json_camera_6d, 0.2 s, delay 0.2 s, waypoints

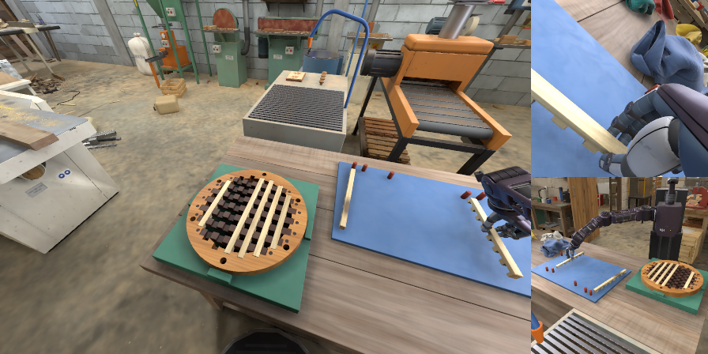R 650 153 536, 0 72 70, 94 23 -24, 12, tips 13 27 105, 20 52 106, 5 52 105, -8 33 49, -18 33 45. Base. Camera 536, 0 -71 -70
{"arm": {"position": [0.650, 0.153, 0.536], "rotation": [0.327, -0.660, 0.676, 0.945, 0.225, -0.238], "gripper": 0.012, "thumb": [0.013, 0.027, 0.105], "index": [0.020, 0.052, 0.106], "middle": [0.005, 0.052, 0.105], "ring": [-0.008, 0.033, 0.049], "little": [-0.018, 0.033, 0.045]}, "base": [0.000, 0.000, 0.000]}

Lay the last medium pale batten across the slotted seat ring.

{"arm": {"position": [0.650, 0.140, 0.523], "rotation": [0.318, -0.669, 0.672, 0.948, 0.220, -0.229], "gripper": 0.000, "thumb": [0.014, 0.038, 0.102], "index": [0.019, 0.047, 0.104], "middle": [0.005, 0.047, 0.103], "ring": [-0.008, 0.033, 0.049], "little": [-0.018, 0.034, 0.044]}, "base": [0.000, 0.000, 0.000]}
